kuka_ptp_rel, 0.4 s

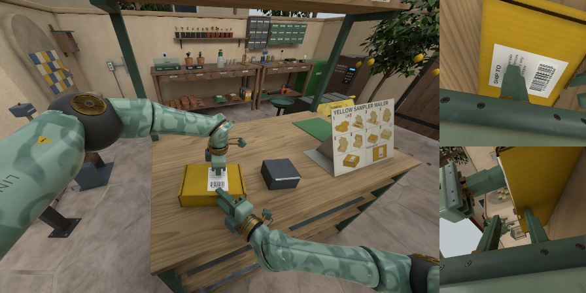R joints 46 38 -82 122 127 50 -15, 464 0 83, 78 62 -12, -14 -1 -99, 40. L joints 113 -1 -126 66 -85 73 129, 574 6 85, 9 0 -100, -100 -3 -9, 0. Torso joints 285. Base. Head 0 37. Camera 174 0 515, 80 0 -60, 0 -100 0

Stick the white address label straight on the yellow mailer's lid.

R: PTP_REL {A1 0.08, A2 -0.15, A3 -0.01, A4 -0.11, A5 0.08, A6 0.04, A7 -0.09}
R: GRIP(40.3)
L: PTP_REL {A1 3.59, A2 3.19, A3 0.23, A4 15.08, A5 -2.95, A6 -4.58, A7 12.40}
